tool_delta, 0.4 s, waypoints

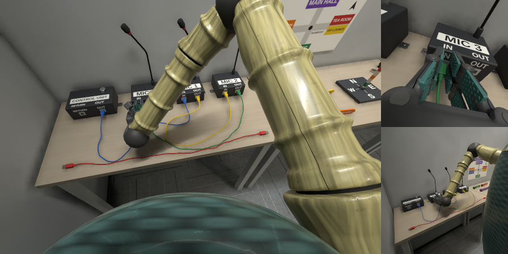R -231 578 564, -19 33 93, 98 0 21, 14. Base. Camera 635, 0 79 61, 100 0 0

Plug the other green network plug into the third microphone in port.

R507501517499503501486 B500500500
